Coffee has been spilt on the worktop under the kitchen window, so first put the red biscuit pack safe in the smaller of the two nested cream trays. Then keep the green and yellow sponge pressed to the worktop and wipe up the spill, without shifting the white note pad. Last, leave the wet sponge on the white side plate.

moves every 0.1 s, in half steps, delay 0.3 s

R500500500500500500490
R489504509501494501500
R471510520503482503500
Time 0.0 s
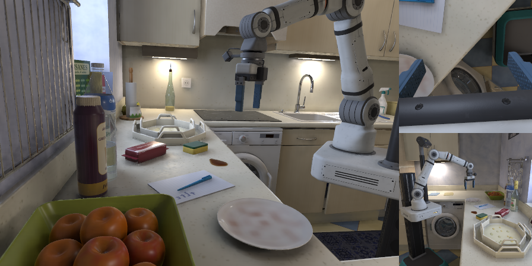C513 R534522444499600499558501582110e614436484

R448518537505470507500
R429524550506458508500
R419528559506452511500
R413530562506448511500
R412530561505448512500
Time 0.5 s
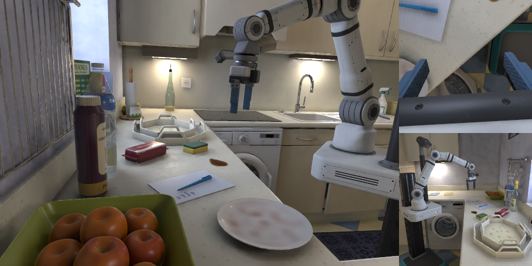C513 R527524449496600502545500589100e611437484

R412530561504448514500
R410530562502448515500
R410528562502446515500
R410530559500446516500
R411530558498448514500
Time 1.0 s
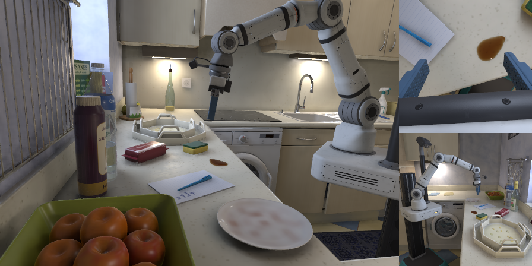C513 R505532465485599502501498600100e600443487

R411530558497448516500
R411530558495448514500
R410532557495448514500
R411534555494448513500
R415540548491448513500
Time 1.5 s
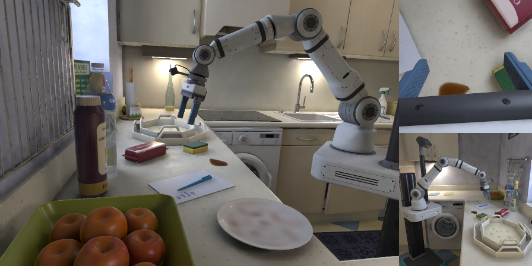C513 R483540480474596492457496590100e587452494

R419548540491448513500
R428556527494458510500
R441560512495472506500
R460554500496486504500
R476544494497494503500
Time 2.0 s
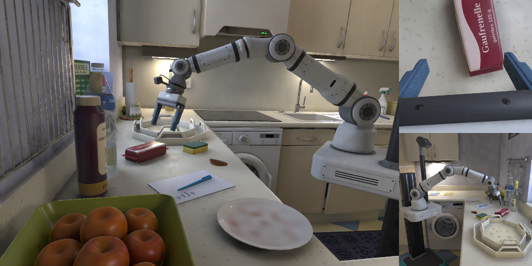C513 R462550492472592474422494562100e570472505

R488528495
hold
R499502499
hold
hold
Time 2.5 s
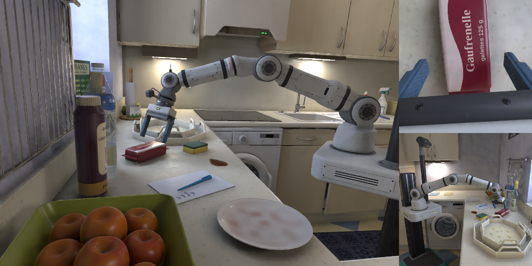C513 R454561492473591469416494554100e561490507

R495514493500502500500
R492530488500506500500
R489544482500506500500
R486544482500504500500
R489538485
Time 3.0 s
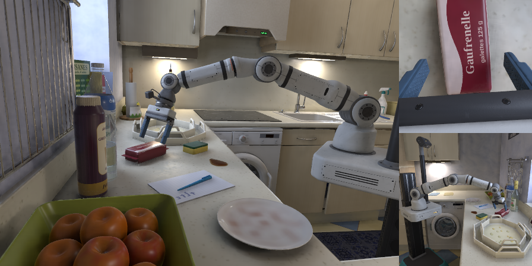C513 R453563492473591469417494555100e561491507

R491530489500502500469
R495516493
R497508497
R499504499
hold
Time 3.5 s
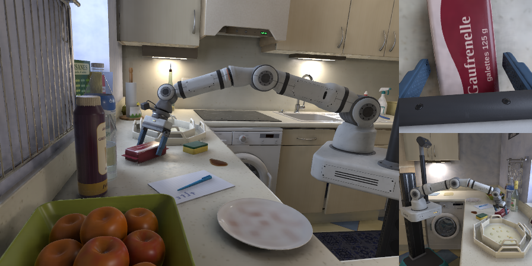C513 R450572488472591470419494558092e558499505

hold
hold
hold
R503478500
R504450501
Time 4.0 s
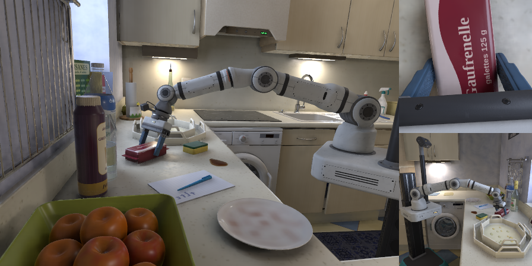C513 R450573488472591470419494558077e558501504

R506412505
R509396514500504500504
R511394536500512500500
R514406560500522500500
R515432588500526500500
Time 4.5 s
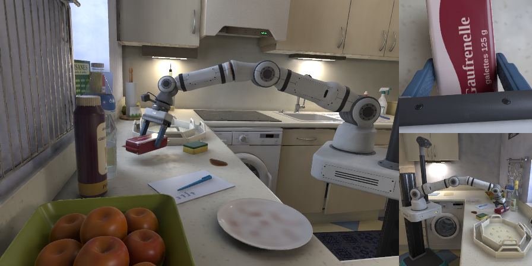C513 R451561488472591470419494558076e559496504

R515458607500528500500
R514482617500528500500
R512494620500528500500
R512498620500526500500
R513500621501526499500
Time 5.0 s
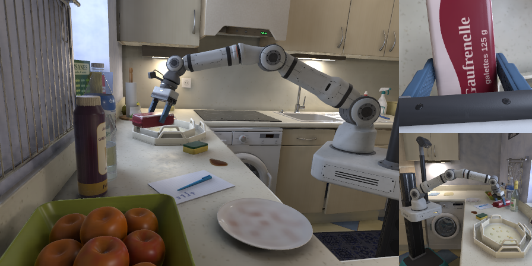C513 R454544508466591476432494573076e566481511

R513498621503528500500
R514498620501528501500
R514498620500528500500
R514498620500526500500
R513500621500528500500
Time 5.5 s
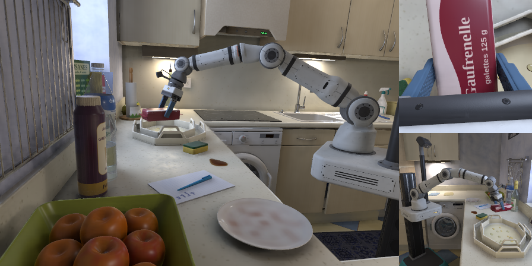C513 R458543538462591485451494587076e569478524

R513506618500528500500
R511522614500528500500
R508544603501526501500
R504572581501518501500
R499588552
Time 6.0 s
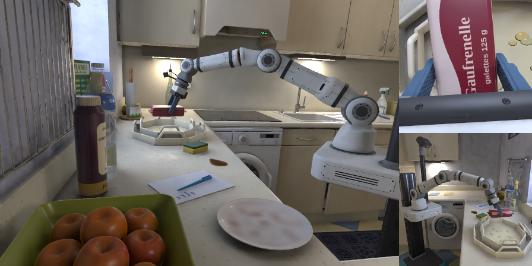C513 R461544569459591494473494596076e571482536

R496590526500502500500
R494576510
R496554502
R497536500
R500516500
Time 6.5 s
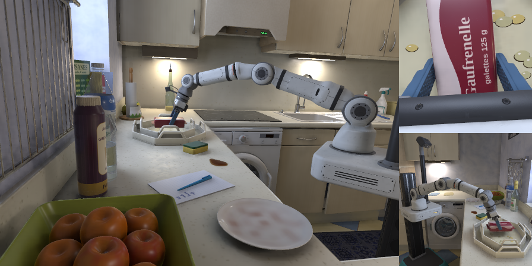C513 R461563584459591499484494598076e569495545

hold
hold
R500500500500500500500
hold
hold
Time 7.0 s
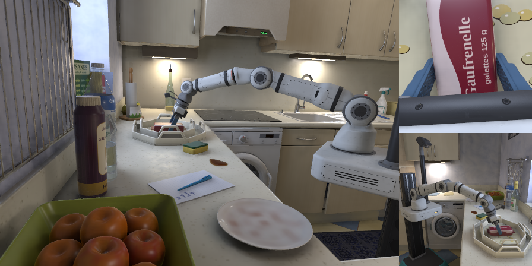C513 R461569584459591498484494599076e567500545

hold
hold
hold
hold
hold
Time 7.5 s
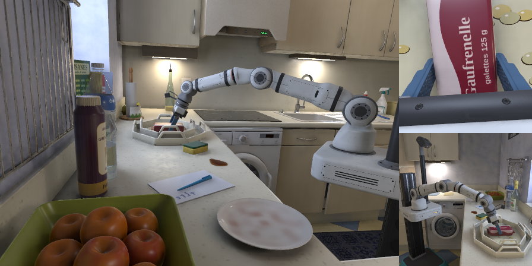C513 R461569584459591498484494599076e567500545

R500498500500500500518
R500500500
hold
hold
hold
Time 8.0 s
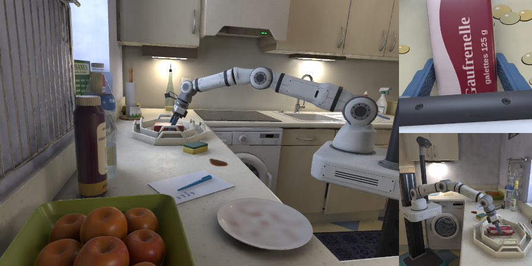C513 R460569584459591498484495599080e567500545

hold
R508480499501500499500
R517460499
R528432498
R537418495
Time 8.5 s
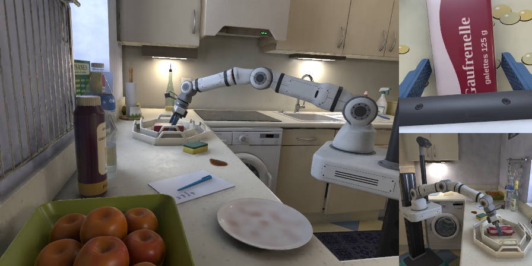C513 R461569584459591498484494599094e567500545

R542412476500494497500
R548422452501486493500
R546448423502478486500
R544472408502474483500
R540492397503472481500
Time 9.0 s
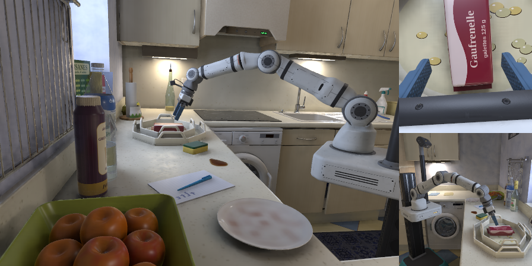C513 R469552581460592498481494598094e573482543

R540498394503472481500
R539500393505470483500
R537500394505470483500
R539500396506472481500
R539500396506472481500
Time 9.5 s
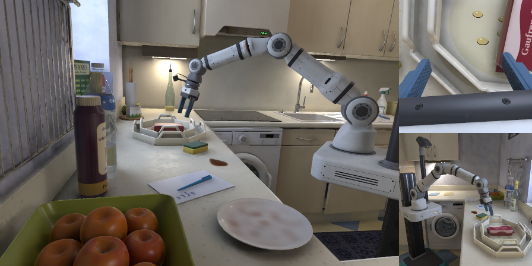C513 R479546557474596493459495591094e579467532

R538500397507472483500
R536502399509472484500
R536514401509472484500
R534528410508474485500
R524548436506480490500
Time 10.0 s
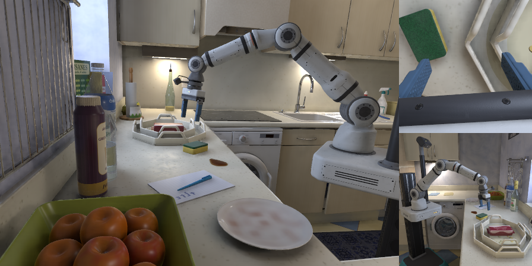C513 R489547531490599495437498578094e581460519

R514558459505488494500
R509556481503494497500
R504542493
R501522499
R500508500
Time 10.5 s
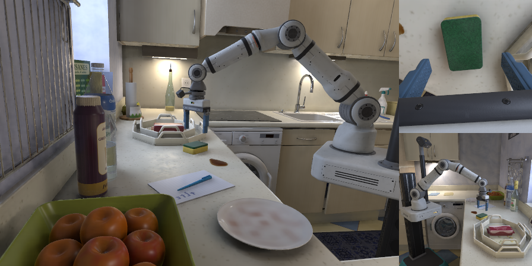C513 R495557514500600501425500566094e580459509

hold
hold
hold
hold
R500516500
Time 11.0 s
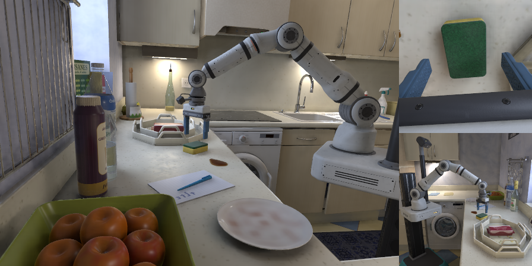C513 R495561514500600500424500565094e578461508

R501532501
R503546500
R501546501
R503542500
R500532500500500500460
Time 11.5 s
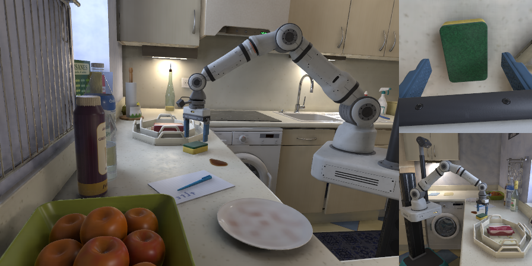C513 R495565514500600500424500565094e577462508

R501520499500500500460
R500510500500500500460
R500504500
hold
R500500500500500500460
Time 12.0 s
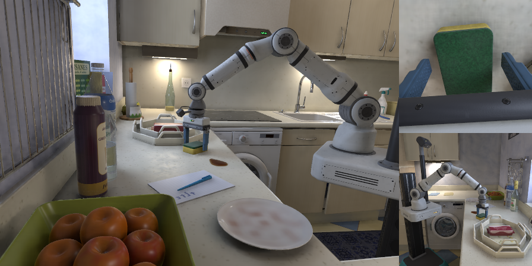C513 R495574514500600500424500566094e574466508

R500498500500500500464
hold
hold
hold
hold
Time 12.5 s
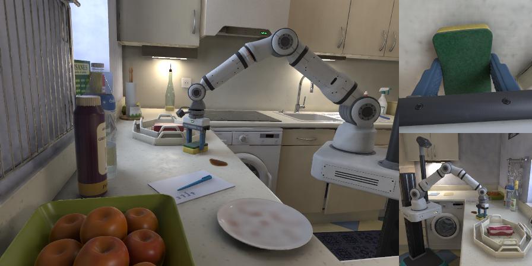C513 R495574514500600500424500565055e574466508

R504486496500504500500
R509472490500510500500
R520466478500518500500
R529474467500526500500
R536484457500532500500
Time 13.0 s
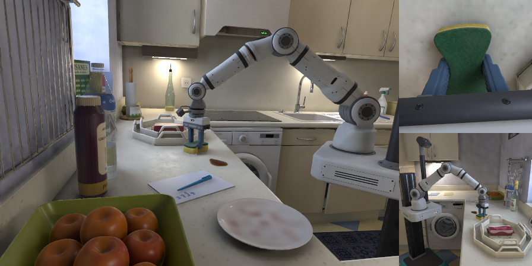C513 R496572513500600500426500567042e574466508

R538494454500534500500
R538504454500534500500
R534514458500530500500
R526524467500524500500
R517530478500516500500
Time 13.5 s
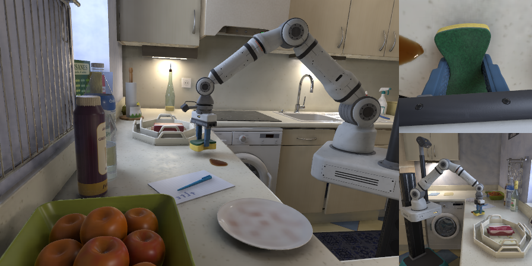C513 R504568504500600500444500583042e580458504

R511530488
R505526494
hold
R501508499
hold
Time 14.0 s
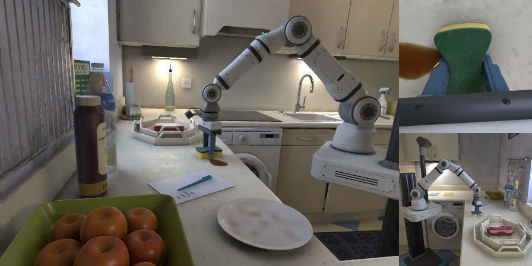C513 R509574497500600500458500591042e581457500

hold
hold
R504506493
R510506480
R516504466
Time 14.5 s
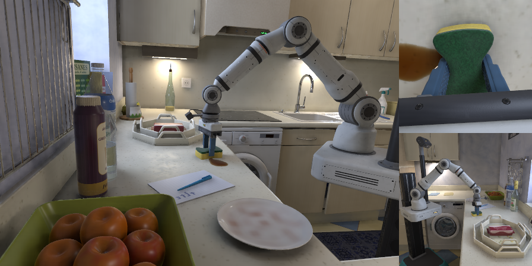C513 R509575497500600500458500591042e581458500

R522504460
R521506458499500499500
R520504459
R521504458
R521506458
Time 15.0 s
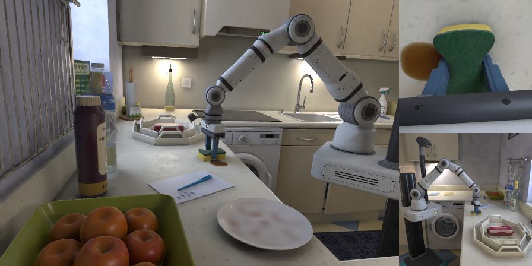C513 R512575491500600500458499591042e582457497

R520506456
R520506456
R521504458
R521504458
R521506458
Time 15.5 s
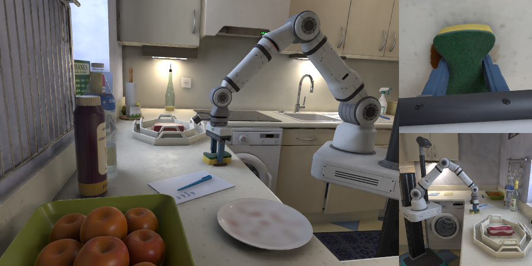C513 R516575481500600500458500591042e585455492

R520506456
R520506459
R519506461
R515506471
hold
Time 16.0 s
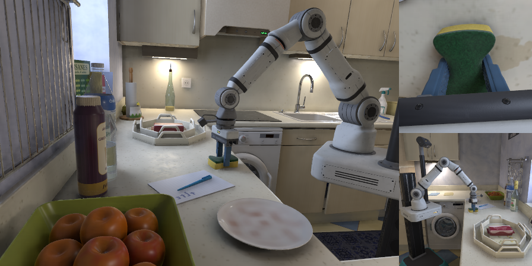C513 R521575471500600500458500591042e587454487

hold
hold
R501480499
R501452496
R503424481500500500500
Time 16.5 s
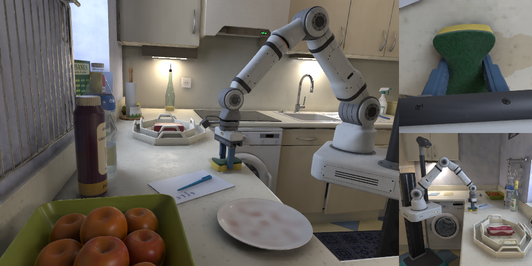C513 R523575466500600500458500591042e588453484

R506414460
R508434427
R511464400
R513490386
R514498382
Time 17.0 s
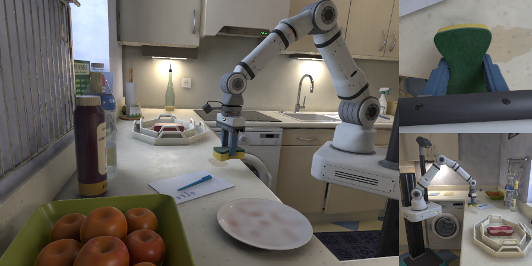C513 R524560461500600500458500591042e595448484

R515500383
R514500382
R514500382
R514500382
R514500382
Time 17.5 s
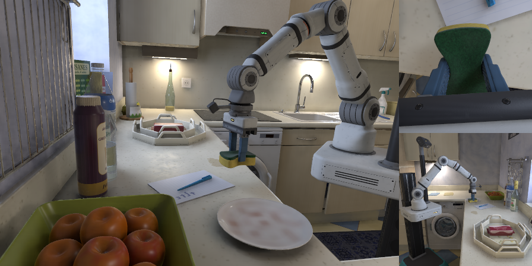C513 R528558432500600500458500591042e597450472

R514500382
R515500383
R515502383
R514516387
R513532397
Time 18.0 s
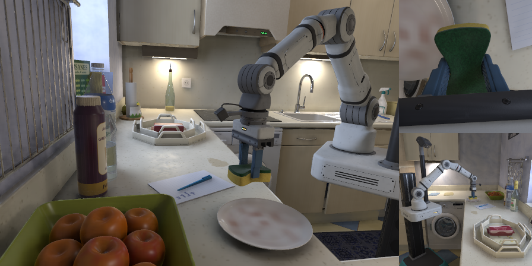C513 R531558402500600500458500591042e596459457

R510550426
R504558456
R500554482
R500540494
R501520499
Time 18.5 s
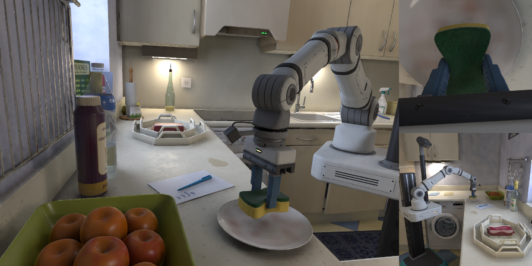C513 R534565378500600500458500591042e595474441

hold
hold
hold
R499500501500500500534
hold
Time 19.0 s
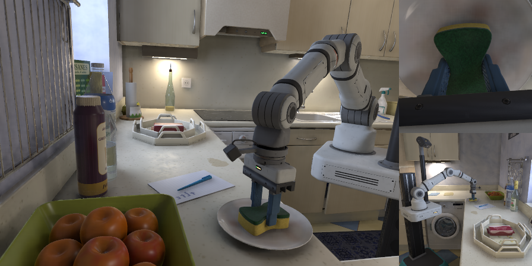C513 R534572376500600500458500591042e594480439

hold
hold
hold
hold
hold
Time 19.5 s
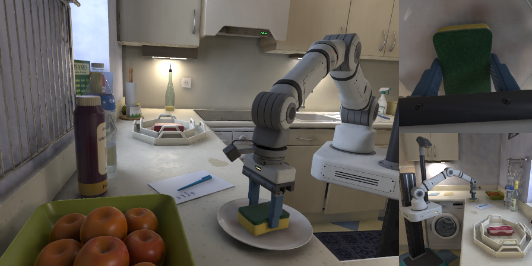C513 R534572376500600500458500591063e594480439

hold
R500488500500500500514
R500470500
R500444500
R500426500
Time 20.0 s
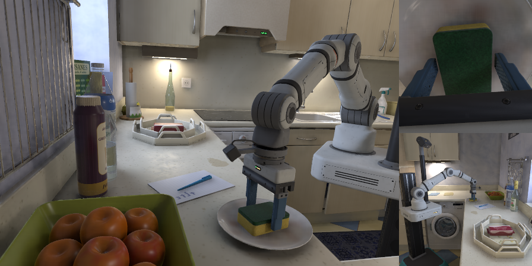C513 R534572376500600500458500591076e594480439

R500416500
R500418500
R500430500
R500446500
R500464500
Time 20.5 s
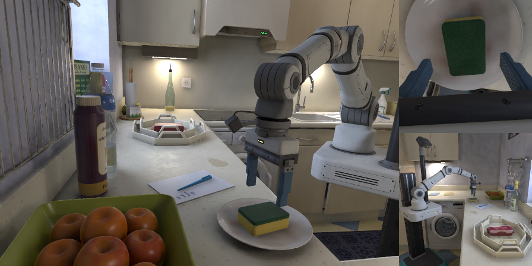C513 R534556376500600500458500591090e596474441

R500482500
hold
hold
hold
hold
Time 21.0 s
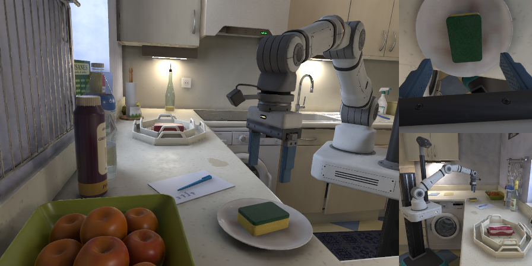C513 R534546376500600500458500591090e597471442

hold
hold
hold
hold
hold
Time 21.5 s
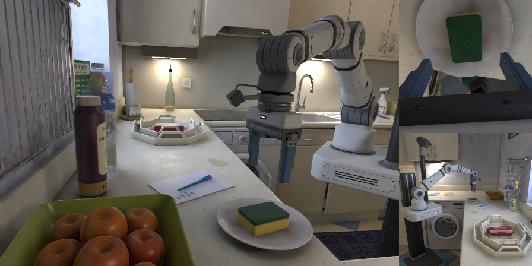C513 R534546376500600500458500591090e597471442

hold
hold
hold
hold
hold
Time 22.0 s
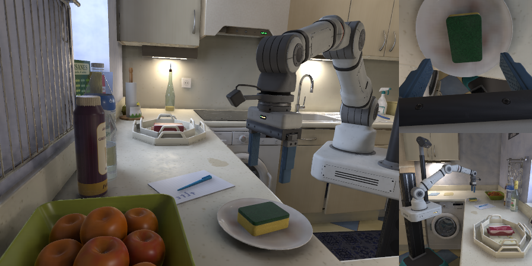C513 R534546376500600500458500591090e597471442

hold
hold
hold
hold
hold
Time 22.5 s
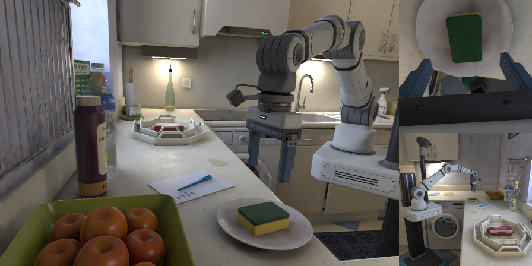C513 R534546376500600500458500591090e597471442

done
